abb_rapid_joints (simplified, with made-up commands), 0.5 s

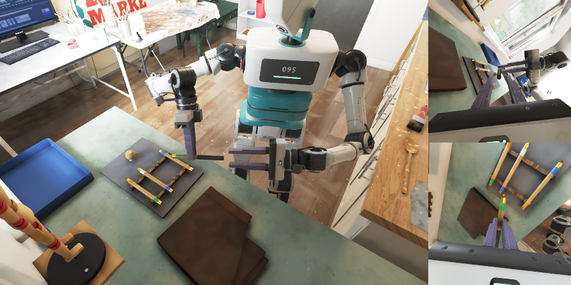R joints 53 62 -28 119 76 -102 134, 468 -309 998, 39 11 -91, -92 5 -39, 13. L joints 46 14 -49 90 -78 47 13, 470 -169 1008, 0 -99 -12, -40 -11 91, 40. Torso joints 325. Base. Camera 971 -147 1612, -68 -11 -73, -15 99 -1
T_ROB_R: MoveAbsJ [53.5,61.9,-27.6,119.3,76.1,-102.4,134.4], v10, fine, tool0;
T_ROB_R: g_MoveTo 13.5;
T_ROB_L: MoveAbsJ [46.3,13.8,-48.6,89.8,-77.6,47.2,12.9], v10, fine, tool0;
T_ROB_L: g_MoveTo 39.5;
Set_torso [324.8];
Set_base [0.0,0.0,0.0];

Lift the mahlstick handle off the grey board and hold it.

T_ROB_R: MoveAbsJ [57.7,59.9,-32.4,120.7,76.1,-102.4,138.9], v50, fine, tool0;
T_ROB_R: g_MoveTo 8.3;
T_ROB_L: MoveAbsJ [46.6,10.5,-49.8,86.9,-78.6,45.8,11.9], v50, fine, tool0;
Set_torso [326.2];
